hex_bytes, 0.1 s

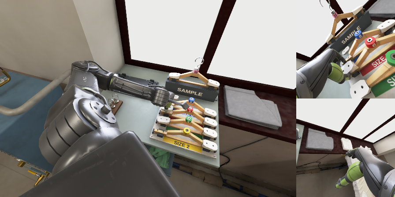R 517 241 154, 0 100 0, 81 0 59, 96, tips 15 -12 123, 21 106 124, 4 106 125, -13 107 122, -28 104 102. L 109 566 450, 2 100 6, -41 7 -91, 20, tips 15 -22 124, 15 -68 125, 6 -45 63, -10 -43 56, -22 -42 51. Base. Head 54 48. Camera 640, 0 74 67, 100 0 0

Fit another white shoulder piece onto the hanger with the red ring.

8008008008008008000008008008008008008008008008008008008008008008008017FF81C7FC7FF7F1F3E800800800800800800800800800800800800800800800800800800800800
